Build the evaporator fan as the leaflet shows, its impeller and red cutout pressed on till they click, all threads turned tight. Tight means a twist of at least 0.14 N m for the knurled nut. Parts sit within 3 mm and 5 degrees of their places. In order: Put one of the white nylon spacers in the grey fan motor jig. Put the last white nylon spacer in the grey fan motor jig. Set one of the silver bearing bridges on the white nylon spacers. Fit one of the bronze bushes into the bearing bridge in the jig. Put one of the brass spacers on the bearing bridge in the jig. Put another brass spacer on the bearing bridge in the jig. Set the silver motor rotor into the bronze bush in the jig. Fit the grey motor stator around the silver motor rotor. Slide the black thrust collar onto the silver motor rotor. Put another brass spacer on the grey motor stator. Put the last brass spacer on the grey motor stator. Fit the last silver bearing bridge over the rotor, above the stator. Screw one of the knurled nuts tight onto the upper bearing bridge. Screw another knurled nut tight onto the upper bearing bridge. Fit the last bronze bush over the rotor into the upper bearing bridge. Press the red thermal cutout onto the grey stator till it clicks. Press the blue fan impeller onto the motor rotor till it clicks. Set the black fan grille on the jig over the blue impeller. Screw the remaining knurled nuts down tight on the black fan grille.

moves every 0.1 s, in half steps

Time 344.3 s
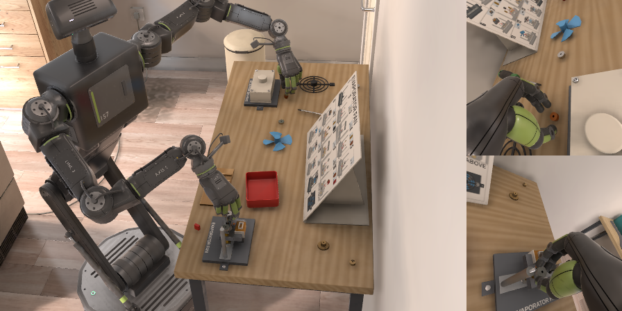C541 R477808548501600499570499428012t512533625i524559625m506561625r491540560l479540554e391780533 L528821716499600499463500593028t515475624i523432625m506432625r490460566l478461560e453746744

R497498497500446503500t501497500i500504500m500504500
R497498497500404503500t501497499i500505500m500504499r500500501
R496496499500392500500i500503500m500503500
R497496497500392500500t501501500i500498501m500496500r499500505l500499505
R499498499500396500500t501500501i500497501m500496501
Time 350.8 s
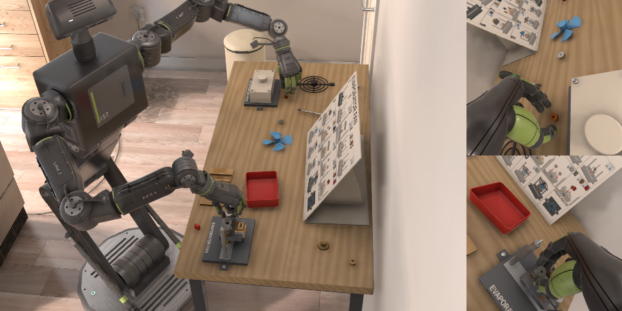C541 R476808548499600499597501523015t515532625i524561625m506562625r490540566l478540559e381776524 L528821716499600500463500593028t515475624i523432625m506432625r490460566l478461560e453746744

R497498500501404499500t500502499i500501500m500499499
R499498499501452499500t500509497i499498499m500497498r500500499l501500499
R497498500501530499500t501515495i499494498m500495497r500500497l501500497
R496496502500580500500m500495498
R497496500501594499500t502516495i499493498m500494498r500500497
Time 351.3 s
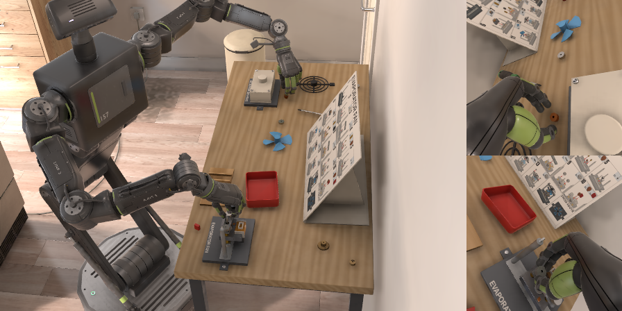C541 R476808548499600499594501534012t514534624i524561625m506560624r490540564l479540557e381775523 L528821716499600500463500593028t515475624i523432625m506432625r490460566l478461560e452746744

R499496501501600499500i498492498r500500497l501500498e502520510
R499496501500606500500t503516495l501500498
R499496501499612499500m499493497r500500497l500500498
R499498501499614499500t503515495
R499498501499586499500t501507498i500497499m500497499r500500499
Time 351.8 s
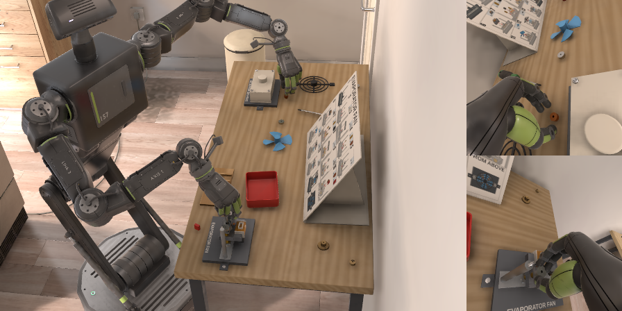C541 R476808548500600500575500434011t514534624i523561625m506559624r490540560l479540554e388780530 L528821716499600499463500593028t515475624i523432625m506432625r490460566l478461560e452746744

R499498501499542499500t500500499i500501500m501501500r500500501l501500501
R497498500500482500500t500498500i500503500m501503500
R496496499500424503500t501497500i500505500m500505500
R497496497500396503500t501497500
R497496497500392500500i500502500
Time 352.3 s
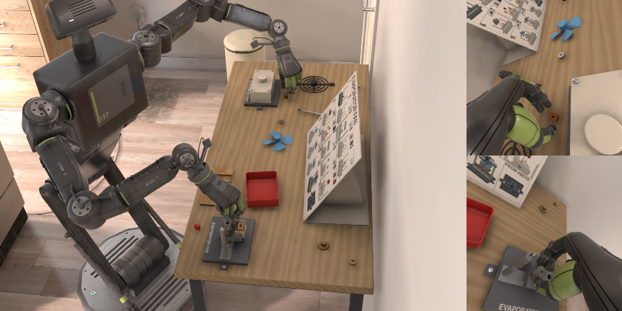C541 R476808548499600499594501465020t514530624i523565625m507564625r490540561l479540555e384779527 L528821716499600500463500593028t515475624i523432625m506432625r490460566l478461560e452746744

R499498499500396500500t501505500i500496500m500496500r500500505l500499505
R499498499500400500500t501505500m500496500
R499498499503402500500i500495500
R499498499503404500500t500499500i500495500m500496500
R497498500501446499500t500506498i500498499m500498499l500500499
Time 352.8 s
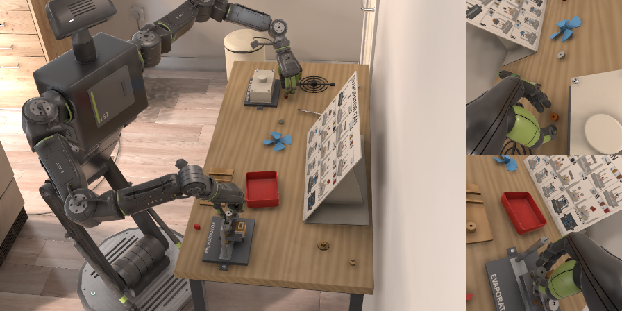C541 R477808548499600500581501559014t516531625i524560626m507560625r490540566l479539560e384775525 L528821716499600500463500593028t515475624i523432625m506432625r490460566l478461560e452746744

R497496500499522499500t500513496i499496498m499496498r500500497l500500497
R496498499499576499500t500517495m499496498l501500497
R496496499500594497500t500513496r500500497
R497496500500598497500t501513496i499495499m500495498r500500497l501501497
R500496500501606499500t502513496i499494498m500494497
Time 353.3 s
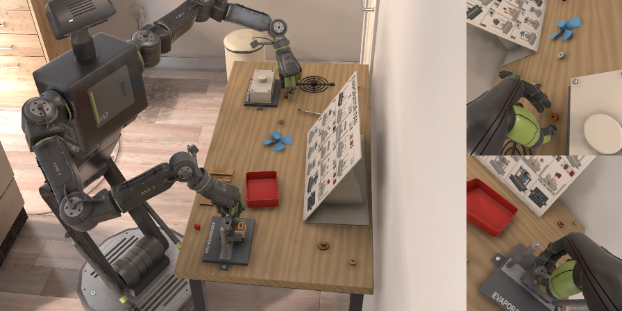C541 R476808548500600499600500491011t514535624i524561625m506561625r490540562l479539556e381777524 L528821716499600499463500593028t515475624i523432625m506432625r490460566l478461560e452746744

R500496500501612499500t502514496i499493498m500493497r500500497
R500498500500614500500t502515495i499492497m500492497r500500497l500500498
R499498499499590499500i499493498l500500498
R499498499499544499500
Rm500493497r500501498l500501498
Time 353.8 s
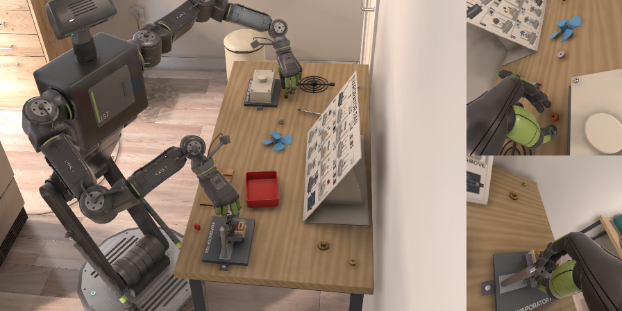C541 R476808548501600500569499428010t513534624i524559625m506560625r490540558l479540553e391780532 L528821716499600499463500593028t515475624i523432625m506432625r490460566l478461560e452746744

hold
hold
R499498499500502503500t502508498i499497499m500496499
R497498500501494501500t499500500i500499500m499500500r500499501l500499501
R499498499501452501500t500498500i500502500m500502500
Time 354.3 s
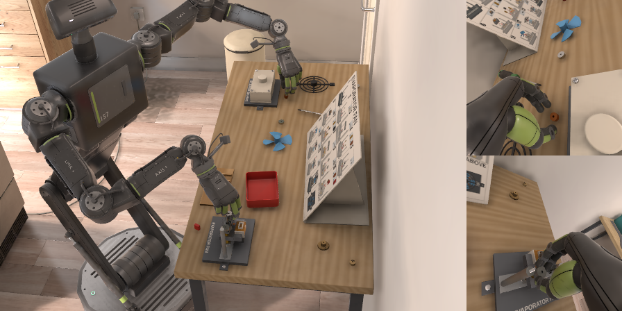C541 R476808548500600500573500432012t513533624i524559625m506561625r491540558l478540552e391780532 L528821716499600499463500593028t515475624i523432625m506432625r490460566l478461560e452746744

R497498497501408501500t500496500i500504500m500504500
R496496499500392500500i500505500m500504500
R497496497500394500500t501501500i499497500m500496500r499501508l501499507
R499498499500398500500t502501500i499496500m500496500
R499498499501402499500m500496500
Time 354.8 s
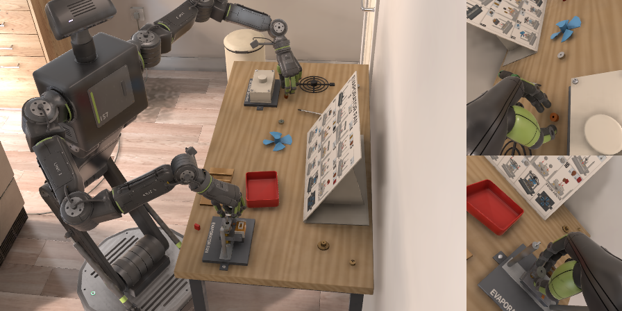C541 R477808548499600499598501520015t515531624i524561625m506560625r490540565l479539559e381777524 L528821716499600500463500593028t515475624i523432625m506432625r490460566l478461560e452746744

R497498500501404499500t501504500i500500499m500500499r500500502
R496498502503412500500t501510498i499497499m500497499r500500499l500501499
R497498500501474499500t501516495i499494498m500495497r500500497l500500497
R497498500499548499500t501517494i499492497m500494497l501500497
R497496500499588499500t500517494i499491497m500494497r500500497l501501497
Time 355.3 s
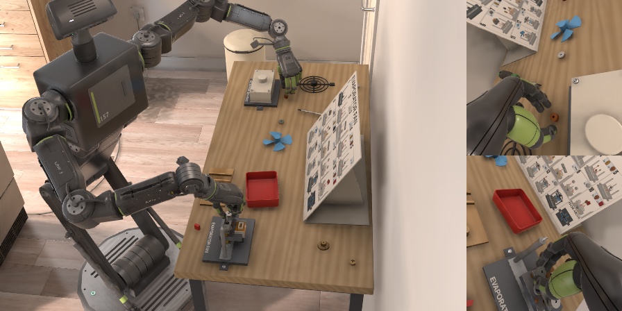C541 R476808548499600499592501538011t515534624i524560625m506560624r490540563l479539557e383775524 L528821716499600500463500593028t515475624i523432625m506432625r490460566l478461560e452746744

R497496500501596499500r500500497l501501498
R499496501501602499500m499493498l500500498e506522514
R499496501499608499500t502515495r500500497l500500498
R499496501499612499500
R497498500500610497500t502513496i498494498m500494498l500500498
